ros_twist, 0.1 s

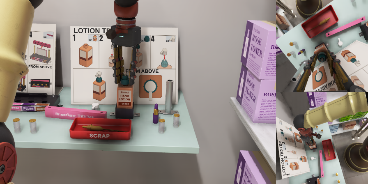R 750 -73 144, 1 0 -100, 39 92 0, 38. Camera -195 -224 487, 92 10 -38, 12 -99 2

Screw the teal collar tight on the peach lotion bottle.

twist: {linear: {x: 0.007, y: -0.005, z: 0.000}, angular: {x: -0.07, y: 0.05, z: 2.02}}
gripper: {position: 0.038}
